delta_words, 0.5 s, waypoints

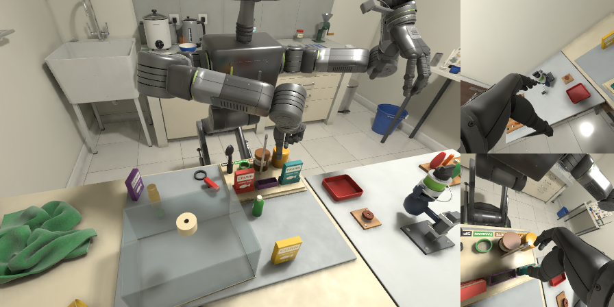R 165 410 518, 6 100 -3, 38 1 93, 47, tips 15 16 124, 24 79 125, 6 77 125, -10 40 66, -21 39 59. L 444 223 586, 0 100 0, -31 0 95, 96, tips 15 12 123, 21 -106 124, 4 -106 125, -13 -107 122, -28 -104 102. Base. Camera 550, 2 64 77, 100 -2 0

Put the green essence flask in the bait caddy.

R left 74 down 34 near 136 tipnear 5 cw 18 tipright 9 close 3t500502500i500498501m500500500r500501499l500500500 L down 1 near 1 tipaway 0 B500500500
